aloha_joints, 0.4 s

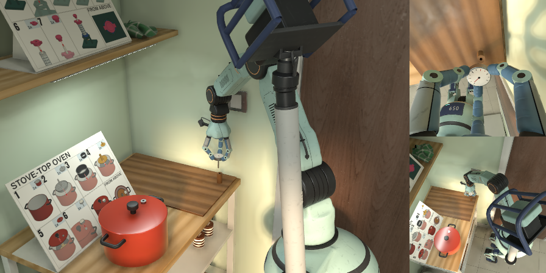R joints 26 19 104 5 50 98, 412 -207 131, 0 0 -100, -60 -80 0, 34, tips 0 -23 145, 24 13 146, -21 13 146. Torso joints 272. Base. Camera -399 1048 900, 52 -75 -42, -82 -57 0
[0.460, 0.326, 1.824, 0.080, 0.872, 1.712, 0.24, 0.000, -0.023, 0.145, 0.024, 0.013, 0.146, -0.021, 0.013, 0.146, 0.272, 0.000, 0.000, 0.000]

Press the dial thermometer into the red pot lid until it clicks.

[0.287, 0.200, 1.872, 0.047, 0.939, 1.895, 0.14, 0.000, 0.007, 0.127, -0.017, -0.010, 0.115, 0.018, -0.010, 0.115, 0.272, 0.000, 0.000, 0.000]
